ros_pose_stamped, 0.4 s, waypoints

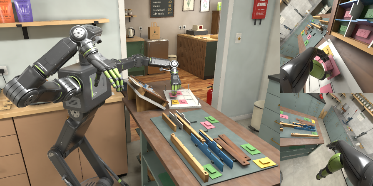R 360 -297 397, 0 0 -100, 100 0 0, 96, tips 15 -12 123, 21 106 124, 4 106 125, -13 107 122, -28 104 102. L 396 556 60, 0 -1 -100, -44 90 0, 35, tips 15 -21 125, 24 -71 126, 7 -71 126, -10 -43 56, -22 -42 51. Base. Camera 824 -1006 687, -39 85 -36, 91 41 -3
right_pose: {position: {x: 0.3599, y: -0.2968, z: 0.3967}, orientation: {x: -0.707, y: -0.707, z: -0.001, w: 0.003}}
right_gripper: {position: 0.0960}
right_thumb: {thumb_x: 0.0150, thumb_y: -0.0120, thumb_z: 0.1231}
right_index: {index_x: 0.0211, index_y: 0.1056, index_z: 0.1242}
right_middle: {middle_x: 0.0040, middle_y: 0.1063, middle_z: 0.1253}
right_ring: {ring_x: -0.0125, ring_y: 0.1067, ring_z: 0.1216}
right_little: {little_x: -0.0282, little_y: 0.1044, little_z: 0.1022}
left_pose: {position: {x: 0.3959, y: 0.5559, z: 0.0603}, orientation: {x: 0.226, y: -0.974, z: 0.003, w: 0.003}}
left_gripper: {position: 0.0352}
left_thumb: {thumb_x: 0.0155, thumb_y: -0.0206, thumb_z: 0.1246}
left_index: {index_x: 0.0242, index_y: -0.0708, index_z: 0.1259}
left_middle: {middle_x: 0.0068, middle_y: -0.0708, middle_z: 0.1255}
left_ring: {ring_x: -0.0103, ring_y: -0.0431, ring_z: 0.0558}
left_little: {little_x: -0.0221, little_y: -0.0421, little_z: 0.0509}
base: {forward: 0.0000, left: 0.0000, turn_left: 0.000}

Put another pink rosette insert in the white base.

right_pose: {position: {x: 0.3601, y: -0.2972, z: 0.3967}, orientation: {x: -0.707, y: -0.707, z: -0.001, w: 0.003}}
left_pose: {position: {x: 0.3950, y: 0.5592, z: 0.0461}, orientation: {x: 0.226, y: -0.974, z: 0.001, w: 0.002}}
left_gripper: {position: 0.0206}
left_thumb: {thumb_x: 0.0161, thumb_y: -0.0362, thumb_z: 0.1216}
left_index: {index_x: 0.0228, index_y: -0.0632, index_z: 0.1244}
left_middle: {middle_x: 0.0064, middle_y: -0.0632, middle_z: 0.1234}
left_ring: {ring_x: -0.0106, ring_y: -0.0434, ring_z: 0.0556}
left_little: {little_x: -0.0217, little_y: -0.0420, little_z: 0.0509}
base: {forward: 0.0001, left: -0.0001, turn_left: 0.000}
